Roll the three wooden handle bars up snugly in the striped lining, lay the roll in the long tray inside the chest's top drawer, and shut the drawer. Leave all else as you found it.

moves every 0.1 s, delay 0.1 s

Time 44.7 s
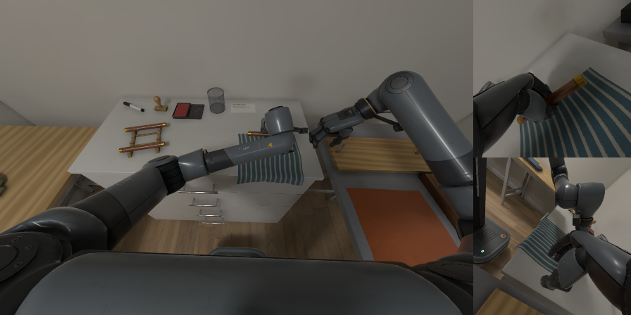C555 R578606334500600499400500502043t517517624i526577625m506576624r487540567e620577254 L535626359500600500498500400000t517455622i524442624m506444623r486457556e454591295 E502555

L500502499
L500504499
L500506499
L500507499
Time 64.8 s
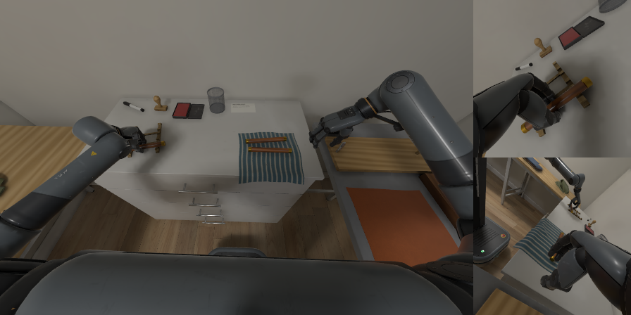C555 R578606334500600499400500502043t517517624i526577625m506576624r487540567e620577254 L401627348500600500520500402019t517470623i525435625m506435624r487460566e381583236 E502555

Lt501491498i500504499m500503499r500500497
Li500503499
Li500504499m500504499r500500497
Li500505498m500505498r500500497
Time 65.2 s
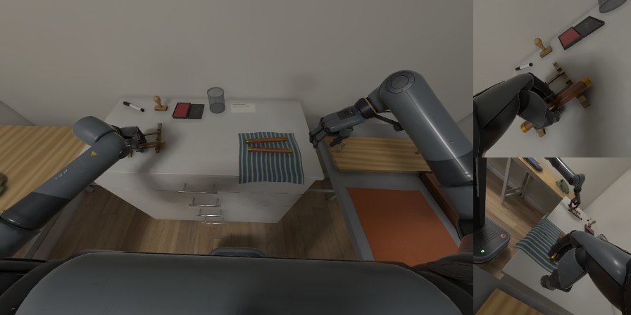C555 R578606334500600499400500502043t517517624i526577625m506576624r487540567e620577254 L401627348500600500520500402016t517468623i525436624m506436624r487460563e381583236 E502555

Lt500493498
L500499500i500504499m500504499r500500497
L500493500
L501486500
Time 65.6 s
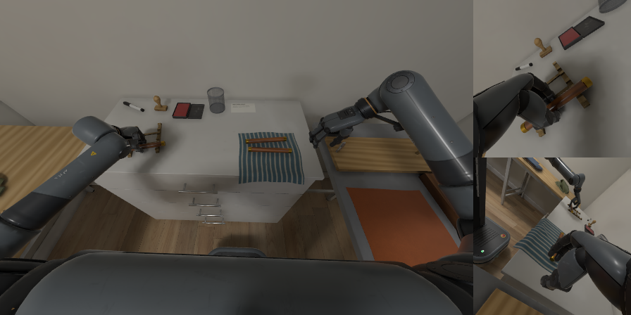C555 R578606334500600499400500502043t517517624i526577625m506576624r487540567e620577254 L401625348500600500520500402015t517468623i525436624m506437624r487460559e381582236 E502555

L507479499t501492498r500499498
L514475498500501500500
L528478497500502500500
L540485496500502500500r500499499e501499512
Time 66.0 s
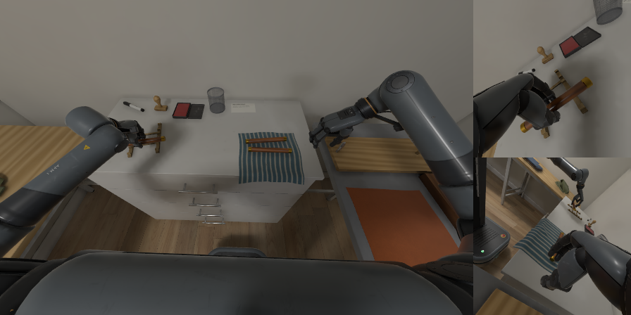C555 R578606334500600499400500502043t517517624i526577625m506576624r487540567e620577254 L408616347500600500519500402015t517468623i525436624m506437624r487459557e380580238 E502555

L548490495500502500500
L552492495500502500500
L553493495500503500500
L553493495500503500500
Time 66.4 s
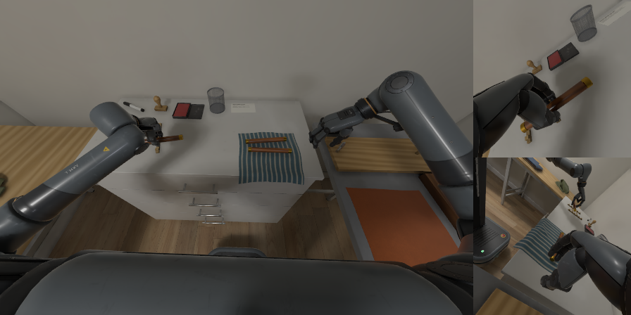C555 R578606334500600499400500502043t517517624i526577625m506576624r487540567e620577254 L430613345500600500515500401015t517468623i525436624m506437624r487458556e383583247 E502555

L553493494500503500500
L553493494500503499500
L553493495500503499500
L553494495500503500500
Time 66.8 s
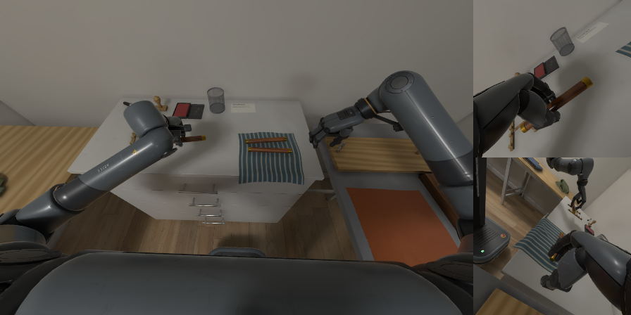C555 R578606334500600499400500502043t517517624i526577625m506576624r487540567e620577254 L453610343500600500511500401015t517468623i525436624m506437624r487458556e391589260 E502555

L552496495500503500500e526509533
L552499494500503499500e528508531
L552503494500503499500e531509529
L553506494500503500500e535509527
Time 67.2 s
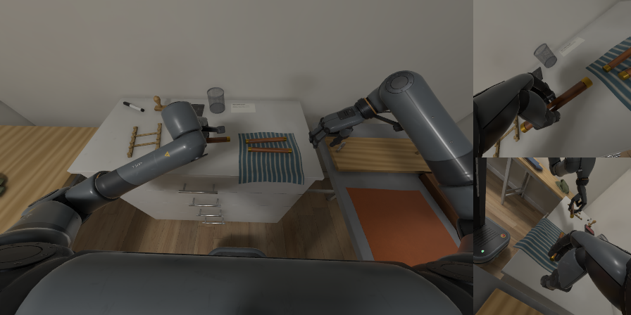C555 R578606334500600499400500502043t517517624i526577625m506576624r487540567e620577254 L476610340500600500507500400015t517468623i525436624m506437624r487458556e403593274 E502555

L553507495500503500500e537508524
L552507495500503499500e538507521
L552507494500503499500e538505520
L552507494
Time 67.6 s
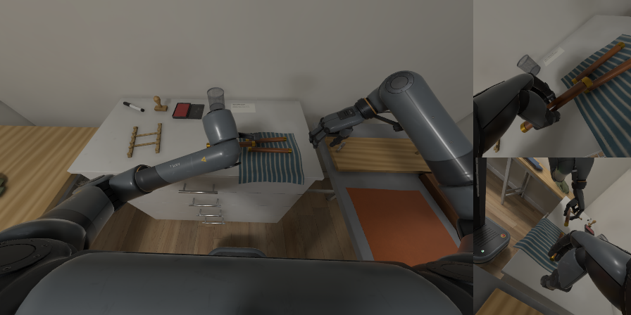C555 R578606334500600499400500502043t517517624i526577625m506576624r487540567e620577254 L500613338500600500503500400015t517468623i525436624m506437624r487458556e420596284 E502555

L552507494501502500500
L551508494501503500500
L549508494500503499500
L545510495500503499500e535496508
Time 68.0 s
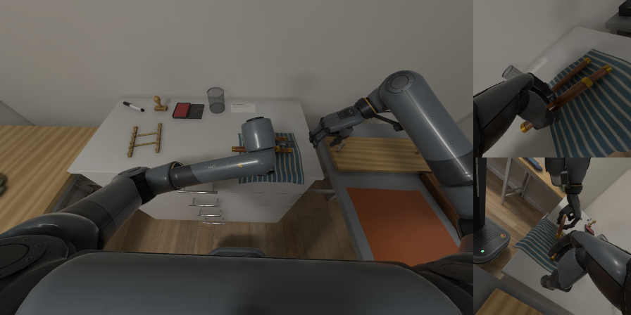C555 R578606334500600499400500502043t517517624i526577625m506576624r487540567e620577254 L522617336500600500500500400015t517468623i525436624m506437624r487458556e438597290 E502555

L533513496
L520516498
L509514499500501499500
L502511499
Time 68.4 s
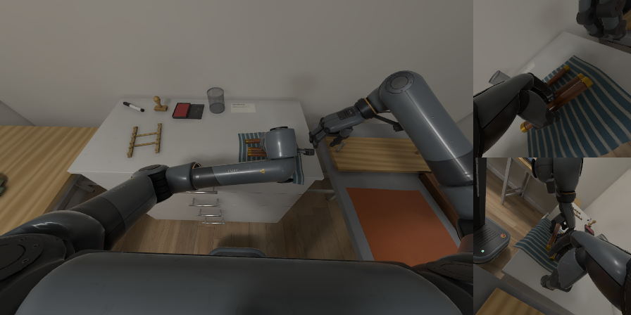C555 R578606334500600499400500502043t517517624i526577625m506576624r487540567e620577254 L533623335500600500498500400015t517468623i525436624m506437624r487458556e446597290 E502555

hold
Lt502492498m500505498r500499500
L500500500
hold
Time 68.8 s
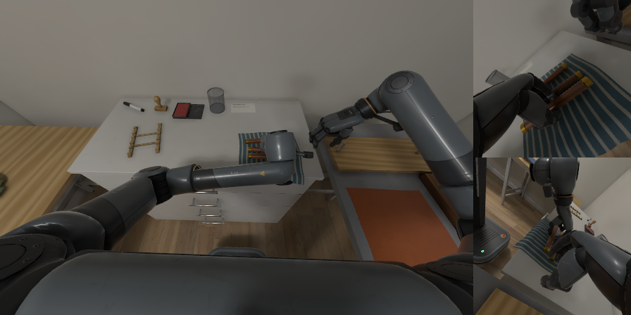C555 R578606334500600499400500502043t517517624i526577625m506576624r487540567e620577254 L533625335501600500498500400015t518468623i525436624m506437624r486457556e446597290 E502555

hold
hold
L499502501
L499505501501501501500
L499507501501502501500
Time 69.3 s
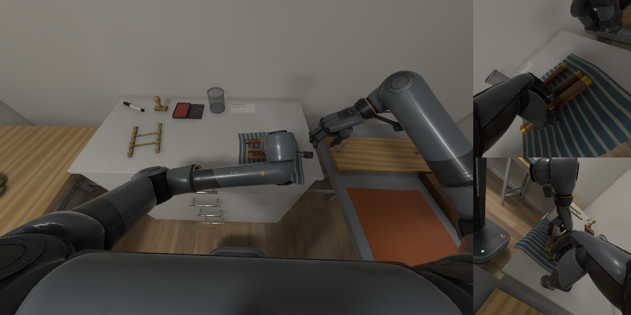C555 R578606334500600499400500502043t517517624i526577625m506576624r487540567e620577254 L533626335500600500497500400015t518468623i525436624m506437624r486457556e445597290 E502555

L500508501500503500500t500494499i500503500m500503499
L499506500t500498500i500501500m500501500
L499503500t500501500i500499500m500499500
Lm500499500
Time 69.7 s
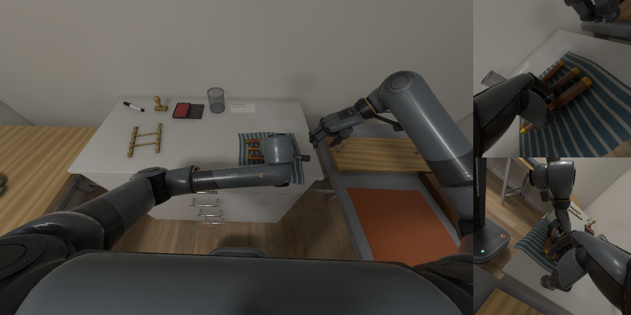C555 R578606334500600499400500502043t517517624i526577625m506576624r487540567e620577254 L533628335500600501494501400016t518469623i525436625m506437624r486457556e444598289 E502555

Lt500502500i500498500m500498500
L500501500t500502500i500498500m500498500
L500500500t500503500i500498500m500498500
L500497500
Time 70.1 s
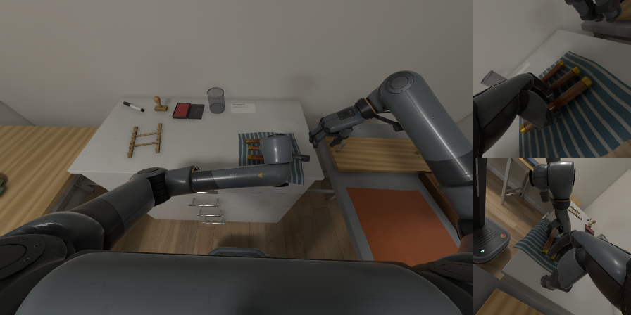C555 R578606334500600499400500502043t517517624i526577625m506576624r487540567e620577254 L533628336500600500494500400019t518470623i525434624m506435624r486457556e444598289 E502555

L500493500i500498500m500499500
L500485500500501500500t500501500i500500499r500500501
L499480501500502500500t500503500i500499500m500497500r500501502
L497481504500506500500t500509500i501493500m500492500r500501505
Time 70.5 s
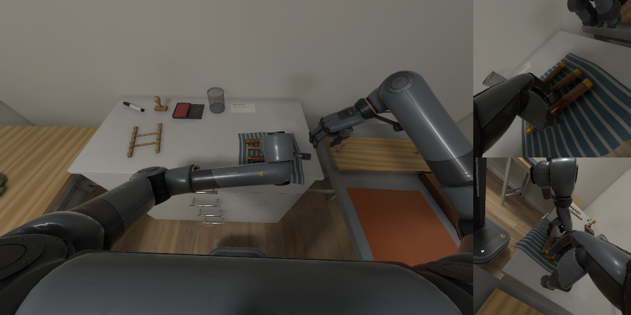C555 R578606334500600499400500502043t517517624i526577625m506576624r487540567e620577254 L533624336500600500493500400023t518472623i525432624m506433624r486457557e445597291 E502555

L495484507500510500500t499510500i501492500m500491500r500501505e489490508
L493490509500514500500i501493500r500501505
L492495511500517500500r500501505
L491497512500518500500r500501504
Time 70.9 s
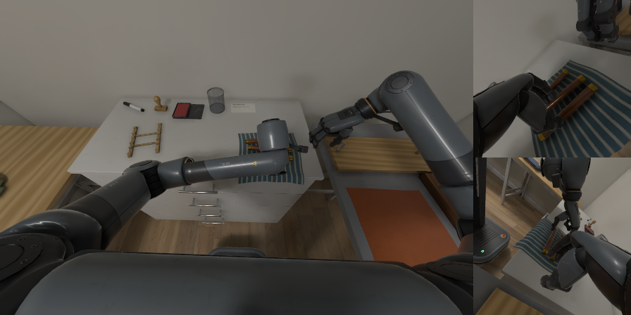C555 R578606334499600499400499502043t517517624i526577625m506576624r487540567e620577254 L530618339500600501476501403041t517482623i526424624m506424624r487459563e438593293 E502555

L492497512500518500500
L492498513499518500500
L492499512499518500500r500500501
L491498512500518500500
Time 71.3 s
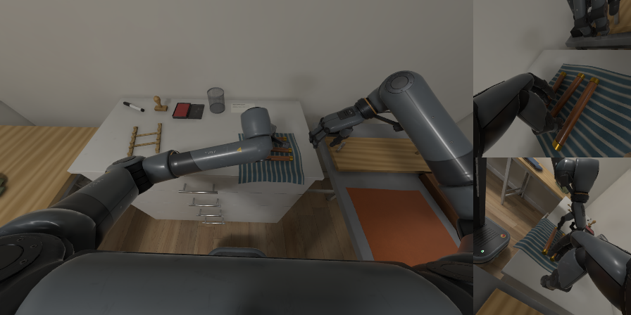C555 R578606334499600499400499502043t517517624i526577625m506576624r487540567e620577254 L527617344500600500450500413043t517483623i526424624m506424624r487459566e430589294 E502555

L491498512500518500500
R499500501 L491498512499518500500
R497501504 L491498512499518500500
R493503513 L491498513500518500500
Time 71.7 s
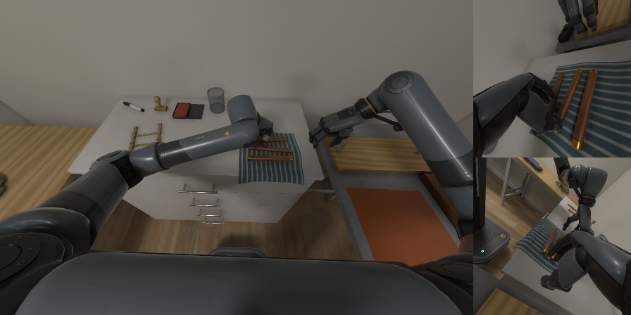C555 R577606335500600499400500502043t517517624i526577625m506576624r487540567e620578255 L523616349499600500428499430043t517483623i526424624m506424624r487459567e425585296 E502555

R487506523 L491500513500518500500
R481509534 L491502514500518500500
R477511541 L491503514499518500500
R475511543 L490504515499518500500
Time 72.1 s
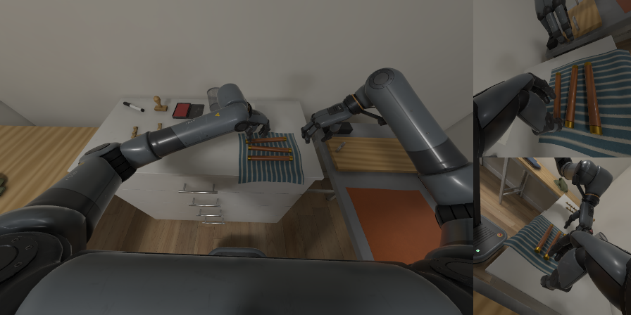C555 R571609346499600499400499502043t517517624i526577625m506576624r487540567e612579268 L519616355499600500412499453043t517483623i526424624m506424624r487459567e423580298 E502555

R474512542 L490504515500518500500
R475515536502500499500 L490504514500518500500
R477517527 L490503514500518500500
R483516516 L491504513500518500500
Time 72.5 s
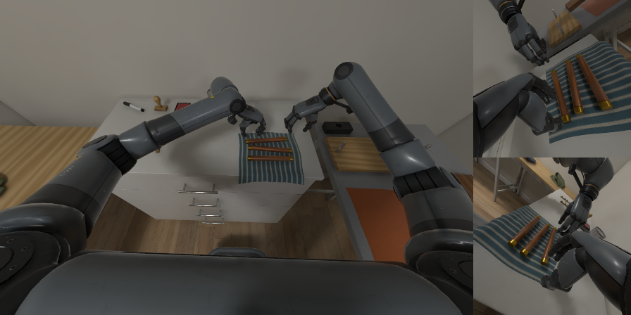C555 R560616363500600499400500501043t517517624i526577625m506576624r487540567e600580282 L515618362499600500402499479043t517483623i526424624m506424624r487459567e426576300 E502555

R489512507 L492503512500516500500
R495507501 L494502509500512500500
R499502500 L497501505500508500500
L498500502
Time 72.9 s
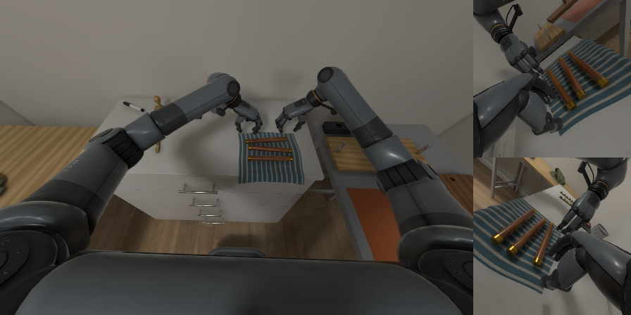C555 R556620366500600500400500502043t517517624i526577625m506576624r487540567e598581284 L512620366500600500400500500043t517483623i526424624m506424624r487459567e430574303 E502555

L499499501500501500500
hold
hold
R500504500500501500500 L501504501500498500500
